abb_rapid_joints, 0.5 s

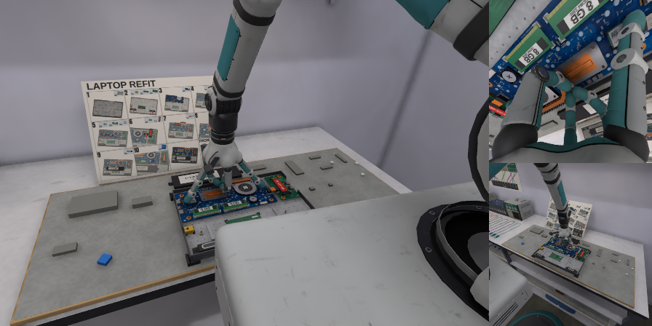R joints -11 55 93 1 31 5, 608 105 36, 0 1 -100, 100 8 0, 7, tips 0 -11 132, 103 -34 138, 7 9 132, -7 9 132, -107 -34 135. Torso joints 778. Base. Camera -2 248 501, 81 -27 -52, -29 -96 5
MoveAbsJ [-10.6,55.4,93.3,0.8,31.3,5.4], vmax, fine, tool0;
g_MoveTo 6.7;
Set_thumb [0.0,-11.0,131.8];
Set_index [102.6,-33.7,137.9];
Set_middle [7.4,8.8,132.2];
Set_ring [-6.7,9.4,132.0];
Set_little [-106.7,-34.4,134.9];
Set_torso [778.2];
Set_base [0.0,0.0,0.0];

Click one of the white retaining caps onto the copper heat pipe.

MoveAbsJ [-10.7,53.9,94.1,0.5,31.9,5.7], vmax, fine, tool0;
g_MoveTo 15.4;
Set_thumb [0.0,-17.7,131.6];
Set_index [107.9,-35.6,133.6];
Set_middle [10.8,14.1,132.3];
Set_ring [-10.1,13.7,132.1];
Set_little [-109.7,-35.4,131.9];
Set_base [0.0,-0.1,0.0];
